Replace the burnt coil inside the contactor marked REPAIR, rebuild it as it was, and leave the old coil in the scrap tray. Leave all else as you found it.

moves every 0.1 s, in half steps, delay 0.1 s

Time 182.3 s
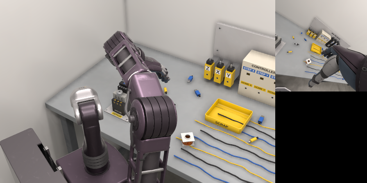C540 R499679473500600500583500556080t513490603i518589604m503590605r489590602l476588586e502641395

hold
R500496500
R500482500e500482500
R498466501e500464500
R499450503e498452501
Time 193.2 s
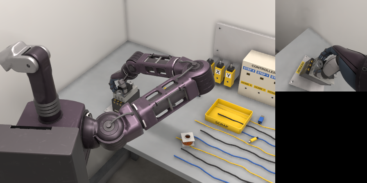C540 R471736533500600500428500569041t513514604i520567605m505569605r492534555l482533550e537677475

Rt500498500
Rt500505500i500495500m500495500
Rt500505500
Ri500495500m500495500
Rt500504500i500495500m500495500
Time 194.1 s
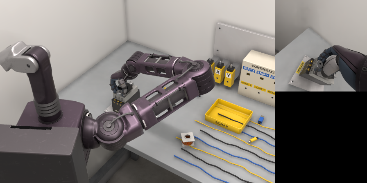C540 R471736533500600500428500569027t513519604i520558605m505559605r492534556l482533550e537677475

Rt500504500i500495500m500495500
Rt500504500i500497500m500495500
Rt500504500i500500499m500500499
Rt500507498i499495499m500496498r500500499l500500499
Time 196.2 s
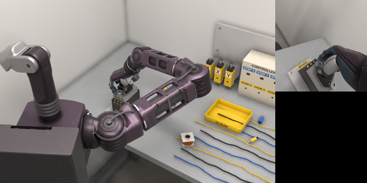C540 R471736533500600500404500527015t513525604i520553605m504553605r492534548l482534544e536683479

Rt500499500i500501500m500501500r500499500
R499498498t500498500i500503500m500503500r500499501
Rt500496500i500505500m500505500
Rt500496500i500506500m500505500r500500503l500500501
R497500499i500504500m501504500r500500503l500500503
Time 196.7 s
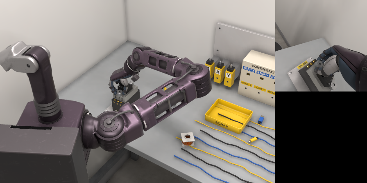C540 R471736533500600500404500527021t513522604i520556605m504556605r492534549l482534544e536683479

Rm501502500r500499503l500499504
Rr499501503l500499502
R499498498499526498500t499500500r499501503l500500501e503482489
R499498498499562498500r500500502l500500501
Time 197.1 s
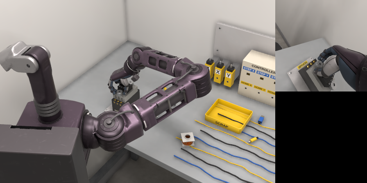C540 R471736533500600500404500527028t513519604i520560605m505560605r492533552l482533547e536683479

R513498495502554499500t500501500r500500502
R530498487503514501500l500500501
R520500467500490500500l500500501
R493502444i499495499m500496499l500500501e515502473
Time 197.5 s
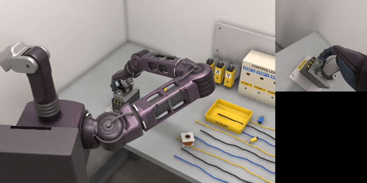C540 R473735532500600501415500552031t513519604i521564606m505563606r492534555l482533548e539680474

R454502460i498491499m501490498l501500501e492484509
R425500506i499496500m501485497l501500501e460474558
R444500551i500499500m500494498e454484568
R498502568i500501500m500499500l500500501e477504536
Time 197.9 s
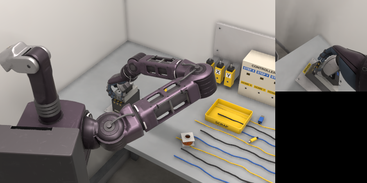C540 R467735527500600500413500549026t513520604i520558605m505559605r492534555l482533549e537678476

R549500534m500502501e516516484
R578498487t493499500
R555500455
R503502434t493500500
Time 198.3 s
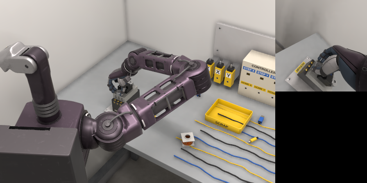C540 R472735533501600500413500549027t518520605i520559605m505559605r492534555l482533550e537679476

R453502455t498500500i499491499
R426500504m501486497e462474554
R447500549t501500500i500499500m500494499
R498502568m500499500
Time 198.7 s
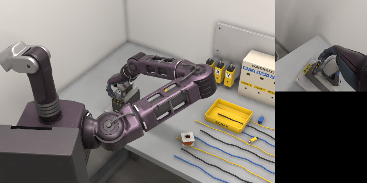C540 R465735528501600500413500549027t512519605i520559605m505558605r492534555l482533550e535677480

R549500537
R576498488t493500500m500502500
R554498453t488500500m500501500
R504500431t495501500e528502452
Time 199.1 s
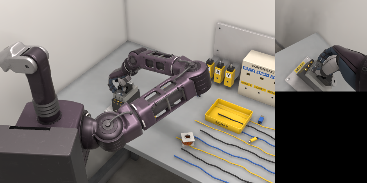C540 R474735532500600500413500549031t514519605i521565606m505561606r492534555l482533550e539681473

R453502455t499500500i499491499e497482502
R425500502m501486498e460472555
R447500549i500499500m500494499
R499502565m500499500
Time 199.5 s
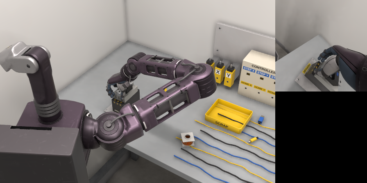C540 R467735527500600500413500549027t512519605i520559605m505560605r492534555l482533550e537678476

R549500534
R577498490
R555500455t487498500m500501500
R502502432t495500500
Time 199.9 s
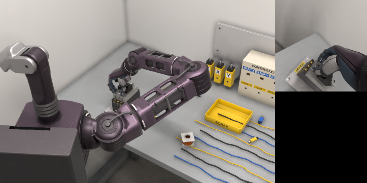C540 R472735533501600500413501549027t516519605i520559605m505559605r492534555l482533550e537680476

R452504454t499500500i499491499e497484502
R425500502i499495499m501486497e464472553
R447498549i500499500m501494499e456484564
R499500565t501500500m500499500e480504533
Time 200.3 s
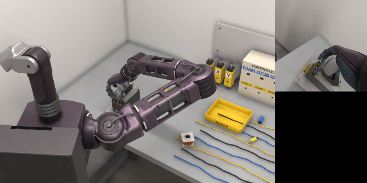C540 R465735529501600500413500549027t512519605i520558605m505559605r492534555l482533550e535678480

R549500534i500501500e516518484
R577498490t493500500e541522444
R555500455t489498500m500501500e542516437
R503502434t493500499e529502451
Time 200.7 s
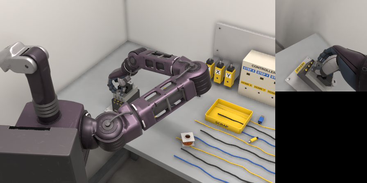C540 R474735532500600500413500549031t515519605i521564606m505561606r492534555l482533550e539681473

R453504455t498500500i499491500
R425500502t499500500i499495500m501486498
R447498549i500499500m500494499
R497500566m500499500
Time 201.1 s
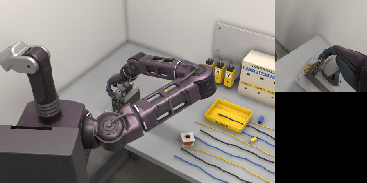C540 R467735527500600500413500549028t512519604i520559606m505560605r492534555l482533550e537679476

R534502538
R540500498
R530500485t489500500m500501500
R512500489t488502500
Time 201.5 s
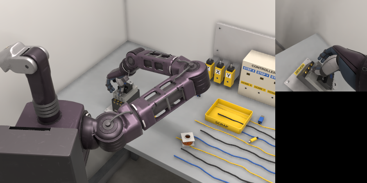C540 R470735533500600500413500549028t517518605i520559605m505559605r492534555l482533550e537681477

Rt496501500
Rt499501500
Rt502500500
hold
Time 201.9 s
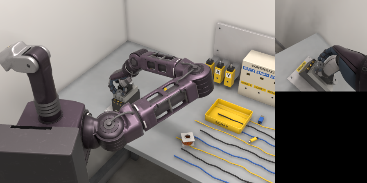C540 R470735532500600500413500549027t511519605i520559605m505559605r492534555l482533550e537681477

hold
R502500499
hold
hold
hold
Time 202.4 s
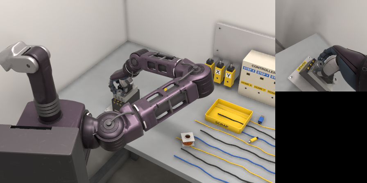C540 R471736532500600500413500549027t513519605i520559605m505559605r492534555l482533550e538681476

R519500493e511500482
R533498485e519504468
R515498461e519504466
R482500445500500500500i499494499m500493499e512498477
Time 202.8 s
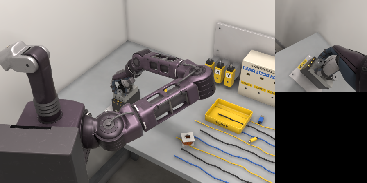C540 R473735531500600500413500548033t513519605i521565606m505565606r492534555l482533550e539681474

R446502474i499492499m501487498e483484523
R428500523i500498500m500486497
R460500558m500497499
R513500562i500501500m500501500
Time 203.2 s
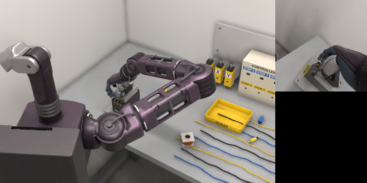C540 R466735528500600500413500549026t513519605i520558605m505557605r492534555l482533550e537679477

R560498521m500503501
R575498478
R541500447
R485502435t497501500e516496468
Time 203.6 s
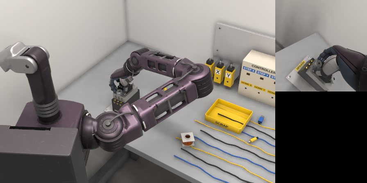C540 R473735533500600500413500549030t515518605i520563606m505560606r492534555l482533550e538682475

R442502467i499489499m501490498e486480520
R428498519i500497500m501487497e456478564
R461500560m500497499e461490560
R513502562i500501500e489506520
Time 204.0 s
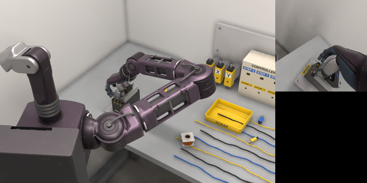C540 R465735529500600500413500548026t512519605i520559605m505558605r492534555l482533550e535679480

R559500519e524516470
R577498477m500501501
R542500448t490500500
R486502436t497500500
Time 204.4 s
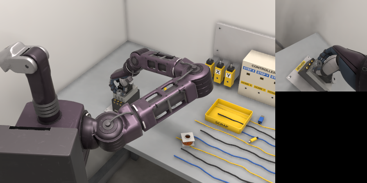C540 R473735532500600500413500549029t515519605i520562606m505560605r492534555l482533550e538681475

R442502467i499489499m501490498
R427498517i499496500m501487497
R461500557i500499500m500496499e463486556
R514502561i500501500m500500499
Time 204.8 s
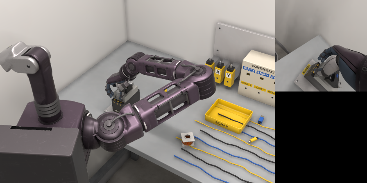C540 R466735528500600500413500549027t512519605i520558605m505559605r492534555l482533550e537680477

R560500521m500502501
R575498478
R541500447t490501499
R486502436t497500499
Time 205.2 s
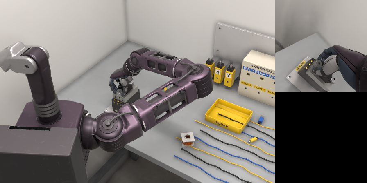C540 R473735533500600500413500549030t515519605i520563606m505560606r492534555l482533550e539682475

R442502467i499489499m501489498e486480520
R428498519i500496500m500486497
R460500558i500499500m500496499
R514502561i500501500m500501500
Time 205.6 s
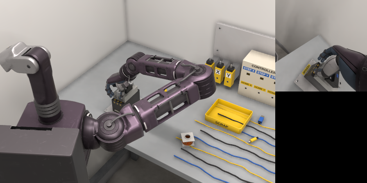C540 R464735530500600500413500548026t512519604i520558605m505557605r492534555l482533550e535679480

R560500521
R576498479
R541500447t490501500
R485502435t497501500
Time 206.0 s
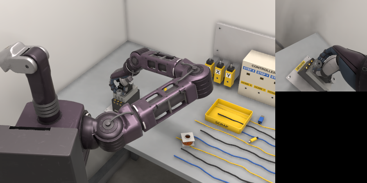C540 R474735532500600501413499549034t514519604i521567606m505564606r492534555l482533550e540683472

R443502466i499490499m501490498e484482521
R428498519m501487497e459472561
R461500560i500499500m500496499
R514502561m499500500
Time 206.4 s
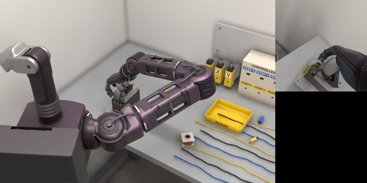C540 R464735530500600500413500548026t512519604i520558605m506558605r492534555l482533550e535679480

R561500518i500501500m500502501
R575498478t491500500
R541500447t490500500
R490502434t497500500
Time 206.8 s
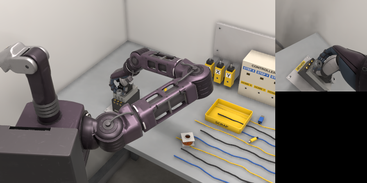C540 R474735532499600501413499549034t514519604i521567606m505564607r492534555l482533550e540683472

R465504460t499500500i499490499m500489498
R463500500m500486497e482484529
R473500520i500499500m500496499
R483500514m500501500
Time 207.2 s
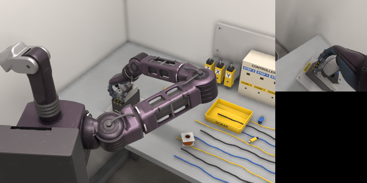C540 R470735526500600500413500549027t512519604i520559605m505558605r492534555l482533550e539682473

Ri500501500
hold
hold
R478498506
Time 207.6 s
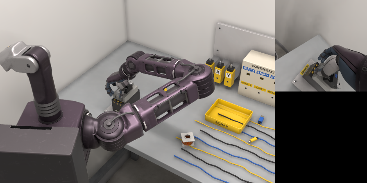C540 R468735528500600500413500548027t512519604i520559605m505559605r492534555l482533550e538681476

R463498517
R485500539
R527500547
R563500517
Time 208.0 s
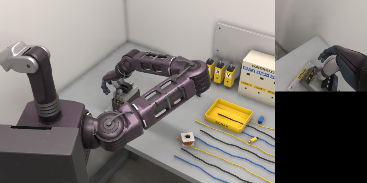C540 R464735533500600499412500548027t517520605i520559605m505559605r492534555l482533550e535681480

R576500479
R540500449t488500500
R486500436t497500500e516494468
R442502467i499489499m501489498e483482523
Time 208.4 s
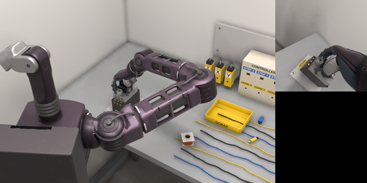C540 R474735531499600501413499549036t513520604i521568606m504569607r492534555l482533550e540684472

R427500517t501500500i500496500m501486498e458476563
R460500558i500499500m500496499
R514500564i500501500m500501500
R560498521
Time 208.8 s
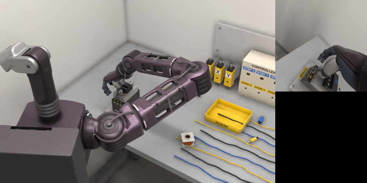C540 R464735531500600500413500548026t512519604i520558605m505557605r492534555l482533550e535680480

R575500478
R539500448t490501500
R486502436t497500500m500499500
R443502466t499500500i499489499m501490498e486482520
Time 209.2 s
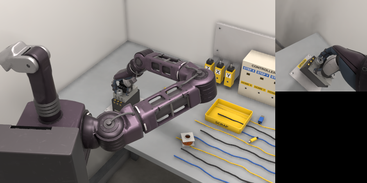C540 R474735531499600501413499549036t513519605i521568606m504568607r492534555l482533550e540683472

R428500516i500496500m501487498e456478564
R460500558i500499500m500496499e461486560
R514500564i500501500m500500501
R560500521m500502500
